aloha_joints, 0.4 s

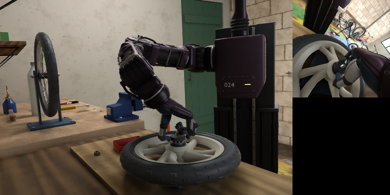R joints 100 28 -116 68 144 -81 -105, 502 -92 92, 0 0 -100, -67 74 0, 25, tips 14 14 90, 13 65 92, 5 37 62, -8 34 54, -18 33 49. Torso joints 637. Base. Camera 1036 119 278, -87 -48 -12, -48 88 -6
[1.740, 0.480, -2.017, 1.184, 2.509, -1.413, -1.826, 0.31, 0.014, 0.014, 0.090, 0.013, 0.065, 0.092, 0.005, 0.037, 0.062, -0.008, 0.034, 0.054, -0.018, 0.033, 0.049, 0.637, 0.000, 0.000, 0.000]

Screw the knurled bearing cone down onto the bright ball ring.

[1.739, 0.483, -2.015, 1.185, 2.510, -1.406, -1.810, 0.23, 0.014, 0.018, 0.090, 0.014, 0.059, 0.092, 0.005, 0.036, 0.062, -0.008, 0.034, 0.055, -0.018, 0.033, 0.050, 0.637, 0.000, 0.000, 0.000]
